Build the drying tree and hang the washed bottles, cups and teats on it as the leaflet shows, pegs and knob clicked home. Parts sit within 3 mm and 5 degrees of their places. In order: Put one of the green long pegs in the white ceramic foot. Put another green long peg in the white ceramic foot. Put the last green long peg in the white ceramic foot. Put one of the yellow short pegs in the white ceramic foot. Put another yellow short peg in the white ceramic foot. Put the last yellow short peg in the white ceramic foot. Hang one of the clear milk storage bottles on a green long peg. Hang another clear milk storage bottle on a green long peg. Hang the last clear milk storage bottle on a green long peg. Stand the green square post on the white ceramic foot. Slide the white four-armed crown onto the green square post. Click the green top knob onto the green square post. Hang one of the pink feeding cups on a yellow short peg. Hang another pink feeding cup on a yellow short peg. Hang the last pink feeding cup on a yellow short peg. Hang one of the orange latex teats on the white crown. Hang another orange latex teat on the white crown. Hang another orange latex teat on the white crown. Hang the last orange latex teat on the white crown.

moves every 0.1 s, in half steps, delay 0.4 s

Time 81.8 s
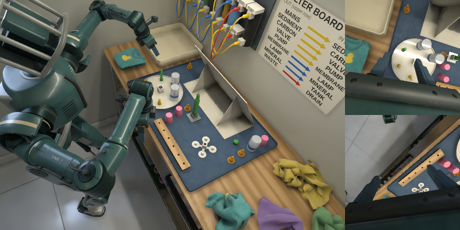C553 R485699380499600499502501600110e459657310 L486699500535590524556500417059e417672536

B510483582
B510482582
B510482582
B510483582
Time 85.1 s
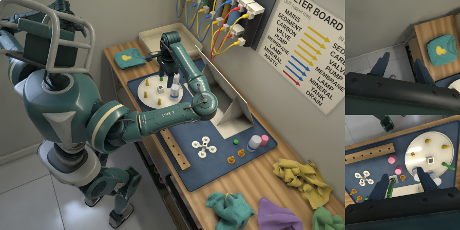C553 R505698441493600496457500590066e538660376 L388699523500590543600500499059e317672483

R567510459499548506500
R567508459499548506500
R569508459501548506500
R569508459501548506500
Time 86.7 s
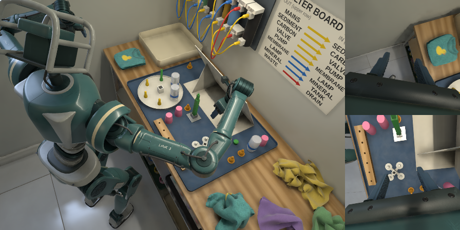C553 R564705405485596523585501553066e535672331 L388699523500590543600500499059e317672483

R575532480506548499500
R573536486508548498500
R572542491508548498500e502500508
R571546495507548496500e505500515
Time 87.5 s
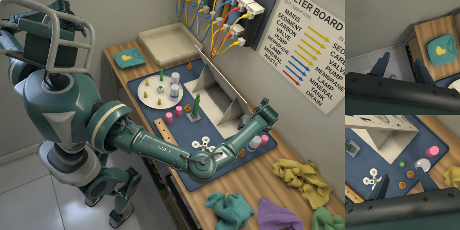C553 R598717393507593537598501478066e534674329 L388699523500590543600500499059e317672483

R515516505
R505506503
R500500502500500500500
hold
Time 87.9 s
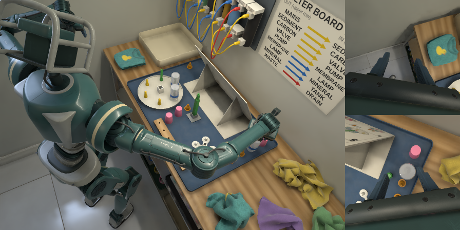C553 R609726394519591536588501453066e536675333 L388699523500590543600500499059e317672483

R500502500
R500514500
R500526500
R500540500500502500500
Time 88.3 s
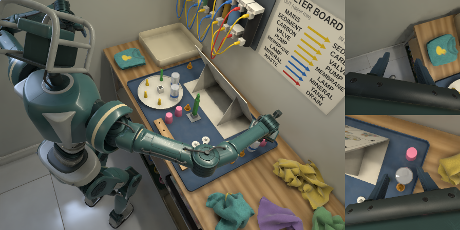C553 R611728394521591536586500448066e536675334 L388699523500590543600500499059e317672483

R500546498
R500540498
R500528500
R500516500
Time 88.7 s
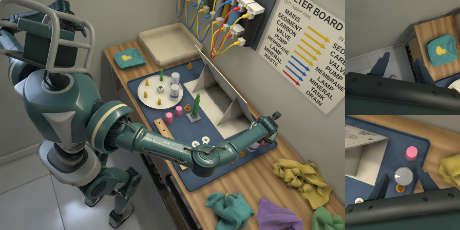C553 R612732394521591536586500448066e537676335 L388699523500590543600500499059e317672483

hold
hold
R500498500500500502473
hold
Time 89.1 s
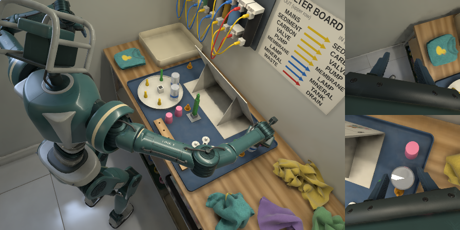C553 R612740394522591536585500448066e537677335 L388699523500590543600500499059e317672483

R500500500500500500500
hold
hold
hold
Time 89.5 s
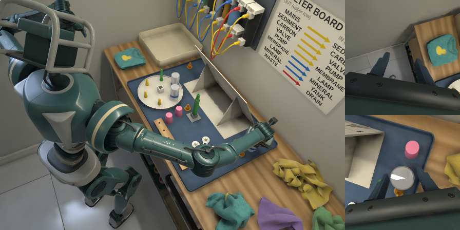C553 R612740394521591536585501448056e537678336 L388699523500590543600500499059e317672483

hold
R500500500500500500493
R500500500500500500504
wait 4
R498478500
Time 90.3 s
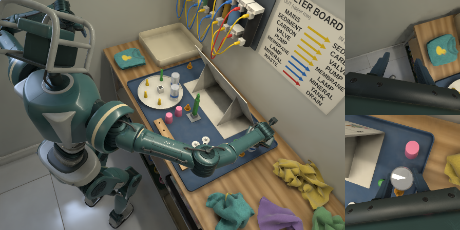C553 R612740394521591536585501447044e537678336 L388699523500590543600500499059e317672483

R495452503
R481428508
R460418515
R437426520
R417444524
R406464528
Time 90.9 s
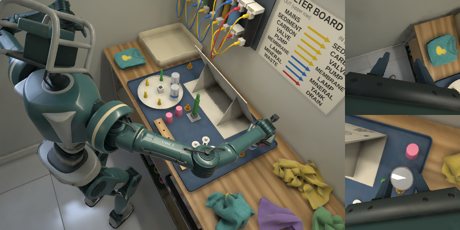C553 R610733394521591536585501448044e536677334 L388699523500590543600500499059e317672483

R400478530
R395484533
R395486533
R397486533
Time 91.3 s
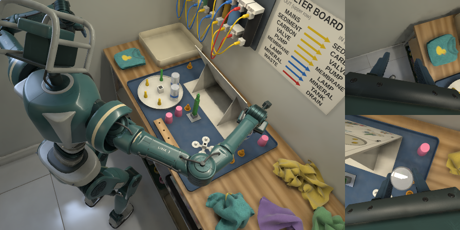C553 R596719399522591535585500447044e533674326 L388699523500590543600500499059e317672483

R397488533
R395488537
R398488540
R402486548
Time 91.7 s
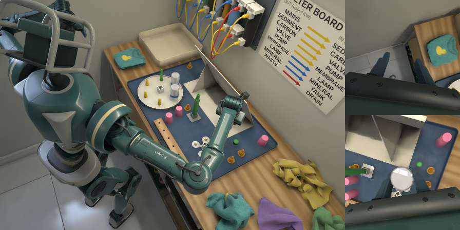C553 R574715405522591535585499447044e530675320 L388699523500590543600500499059e317672483

R405486553
R411486560502500502500e527480558 Le500500498
R416486565e528472574
R421484572
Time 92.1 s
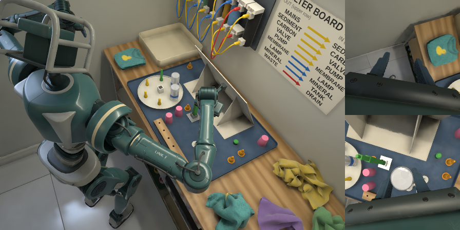C553 R549712415522591534585499447044e531674323 L388699523500590543600500499059e317672483

R424486576
R429486581500498502500
R437486587
R444486590e500468613
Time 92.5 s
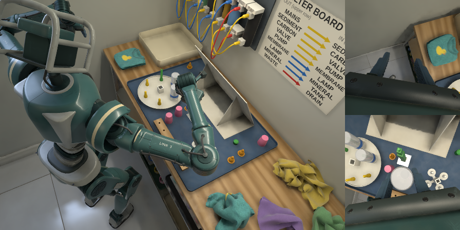C553 R531709429523591535585499447044e537669338 L388699523500590543600500499059e317672484

R446486593
R449486595
R451486596
R453486596
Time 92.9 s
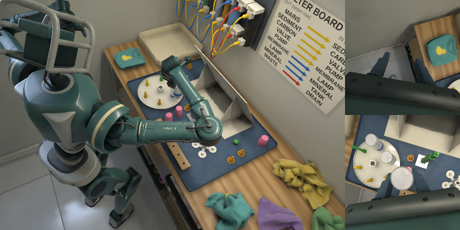C553 R519706445522591535585500447044e540665356 L388699523500590543600500499059e317672484

R453490596
R458498597
R464508600
R478524597e449506578
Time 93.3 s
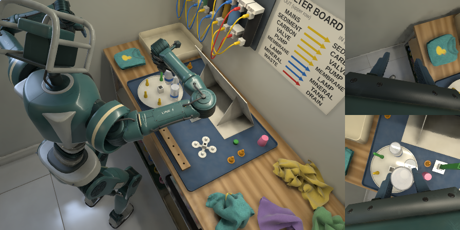C553 R507702469522591535585500447044e535659387 L388699523500590543600500499059e317672484

R488534588
R498536566
R505532542
R507518521
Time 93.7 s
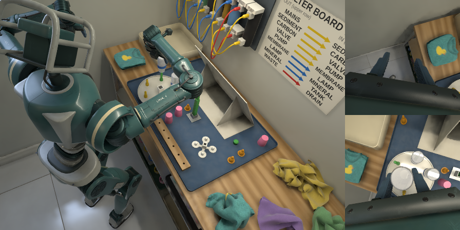C553 R499703487522591534585500447044e527659402 L388699523500590543600500499059e317672484

hold
hold
hold
R502520500
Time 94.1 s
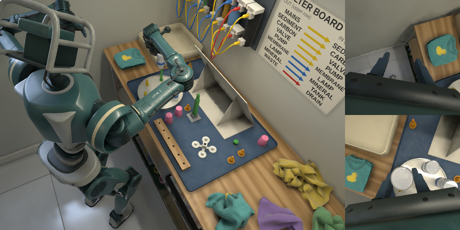C553 R499711500522591535585500447044e519663413 L388699523500590543600500499059e317672484

R502540500
R502558498
R502566498500500498500
R500570500
R500566500
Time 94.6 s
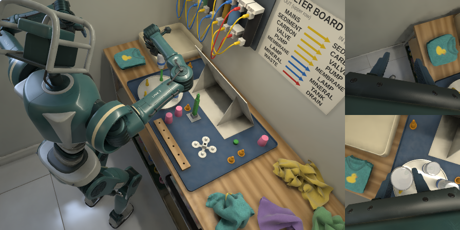C553 R499712500522591535585500447044e519663413 L388699523500590543600500499059e317672484

R500556500
R500542498
R500526498
R500516500
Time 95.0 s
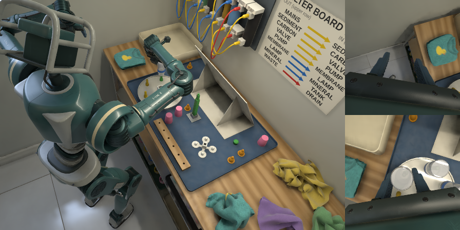C553 R499726500523591535585499447044e519670414 L388699523500590543600500499059e317672484

hold
hold
R500500500500500500510
R500500500500500500504
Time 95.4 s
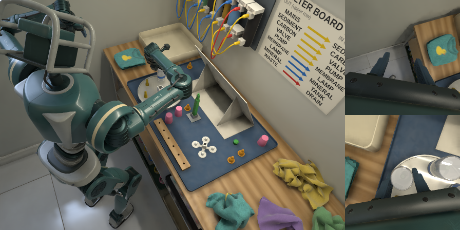C553 R499736500523591535585499447044e519675414 L388699523500590543600500499059e317672484

hold
hold
R500500500500500500511
hold
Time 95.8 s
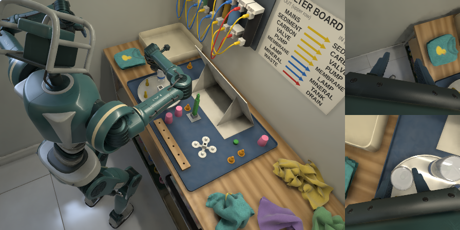C553 R499736500523591535585499447045e519675414 L388699523500590543600500499059e317672484

hold
hold
hold
hold
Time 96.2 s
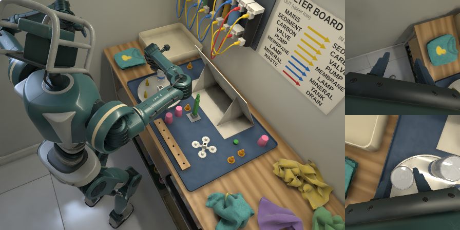C553 R499736500523591535585499447048e519675414 L388699523500590543600500499059e317672484

R500480500
R500456500
R503428497498504500500
R509414492496510501477
R519410475497516503500
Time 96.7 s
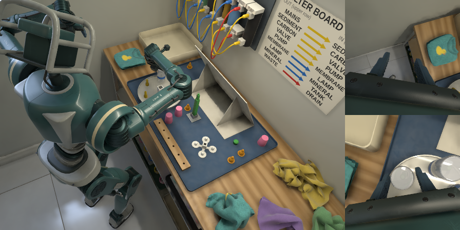C553 R499735500523591535585499447059e519675414 L388699523500590543600500499059e317672484

R532420456497518503500
R547438441497518503500e533462452
R554458429495520503500e538470441
R560472419495520505500
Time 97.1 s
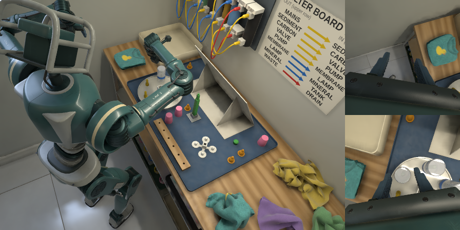C553 R500720499524591533582499443048e519669414 L388699523500590543600500499059e317672484

R562482417495520505500
R562488417495520503500
R560490418495520503500
R562488417495520505500
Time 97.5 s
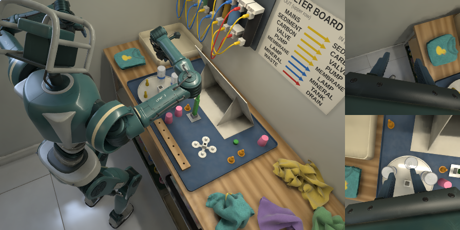C553 R510707485526593527574499432036e526661404 L388699523500590543600500499059e317672484

R562488417495520505500
R562490417495520505500
R560492418495520505500
R558496420497518505500e510500424
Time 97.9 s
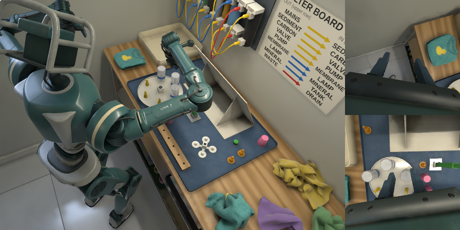C553 R523705467526594520563499422036e534660388 L388699523500590543600500499059e317672484

R554502427497516505500e507504429
R539514444497514503500
R523522466497510503500
R511516485
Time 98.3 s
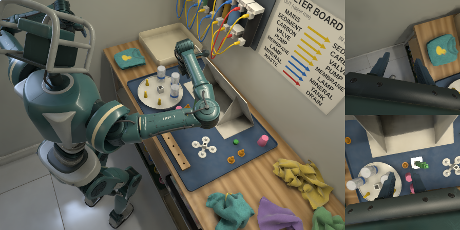C553 R536702448525596514551499414036e539661371 L388699523500590543600500499059e317672484

hold
hold
hold
R500520498
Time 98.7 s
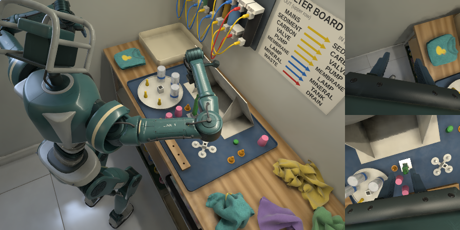C553 R544705438523597510543499410036e540663360 L388699523500590543600500499059e317672484

R499544496
R499566496
R500576498
R500568498500498500500
R500550498
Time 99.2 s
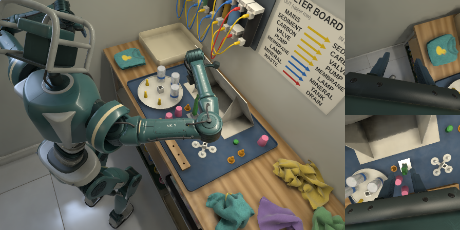C553 R544707438523597510543499410036e540664359 L388699523500590543600500499059e317672484

R500526500
hold
hold
R500500500500500500473
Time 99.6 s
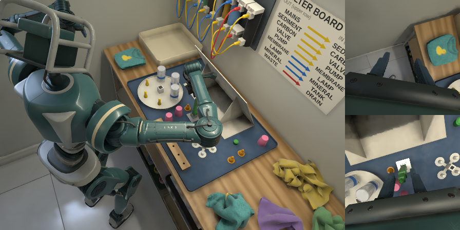C553 R544723437523597510543499410036e541670358 L388699523500590543600500499059e317672484

hold
hold
hold
hold
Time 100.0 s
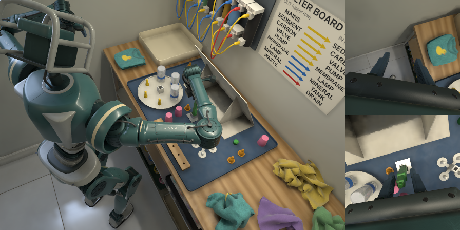C553 R544725437523597510543499410036e541671358 L388699523500590543600500499059e317672484

hold
hold
hold
R500476500
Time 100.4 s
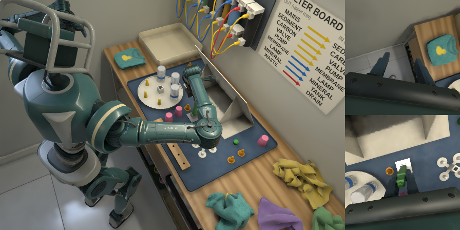C553 R544725437523597510544499410017e541671358 L388699523500590543600500499059e317672484

R496450499
R478430492
R456426485e496468493
R428440491500498500500
R405462506500498500500
R397484526500498500500
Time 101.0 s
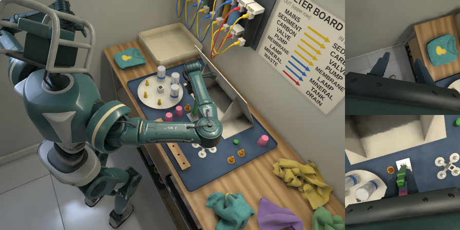C553 R543718437523597510544499410017e541669357 L388699523500590543600500499059e317672484

R401498542
R411504560500498502500
R422504576e477480601
R437504589500498500500
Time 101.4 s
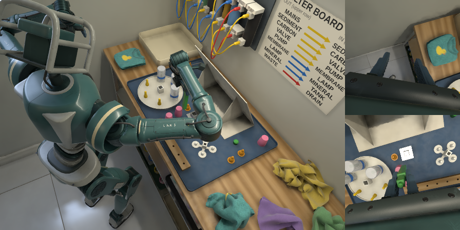C553 R526707437524597511545499410017e540663360 L388699523500590543600500499059e317672484

R449502595
R458504597502496500500
R467502595
R476502577
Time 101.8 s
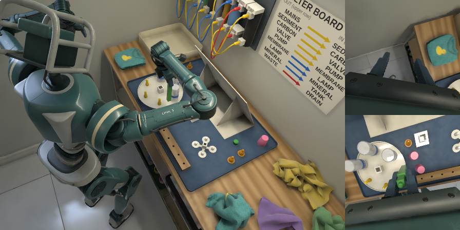C553 R508708451523597510546499411017e537660379 L388699523500590543600500499059e317672484

R485500554
R494500528
hold
R502500502
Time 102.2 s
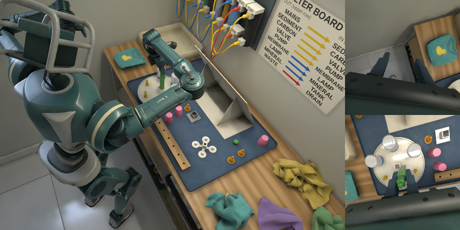C553 R500708471523597511547498412017e528658400 L388699523500590543600500499059e317672484

hold
R500502500
R500518498
R500532498498498500500
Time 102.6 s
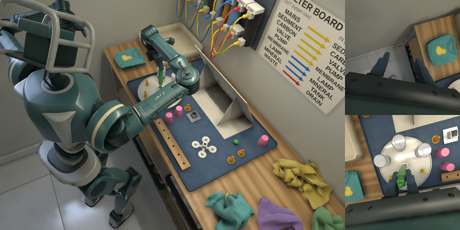C553 R498708476524597512547499412017e524659406 L388699523500590543600500499059e317672484

R500532500
R498522500
R498516498
R500514498
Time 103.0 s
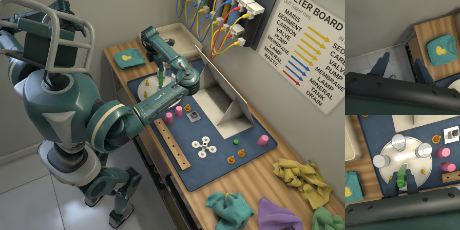C553 R498711476524597511547499412017e524660406 L388699523500590543600500499059e317672484

R500508500
hold
hold
hold
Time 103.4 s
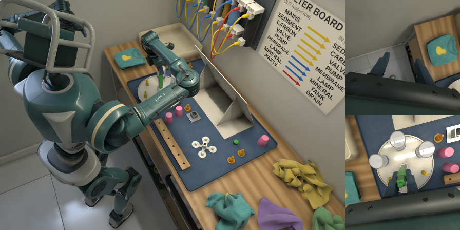C553 R498716476524596511548498412017e524662407 L388699523500590543600500499059e317672484

R500510500
R500522500
R500526498
R500524498
R500518500
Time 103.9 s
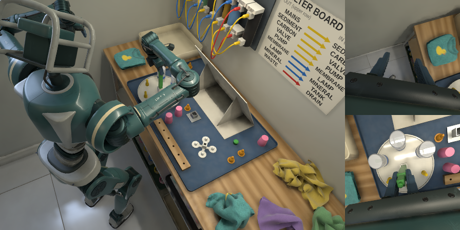C553 R498717476523597511548498412017e524663407 L388699523500590543600500499059e317672484

R498512500
R498506500
hold
hold
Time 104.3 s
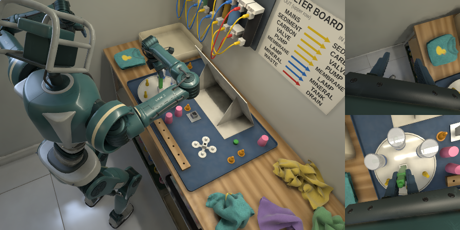C553 R498722476524597511548498412017e525666407 L388699523500590543600500499059e317672484

hold
R500500500500500502513
hold
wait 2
R500500500
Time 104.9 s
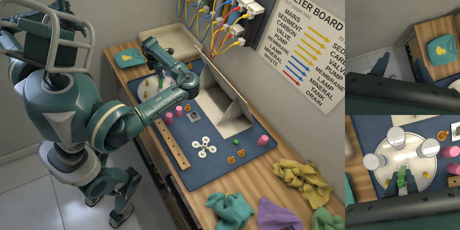C553 R498723476524597511548498412017e525666407 L388699523500590543600500499059e317672484

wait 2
R500476500
R500450500
R500422502
R505408495500504500500e492450493
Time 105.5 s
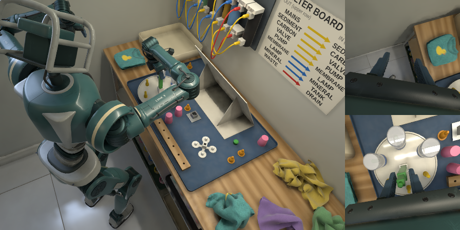C553 R498723476523597511548499412030e525666407 L388699523500590543600500499059e317672484

R523428466500510498500
R545462435500518500505
R558500416500522500500
R561526413498522500500
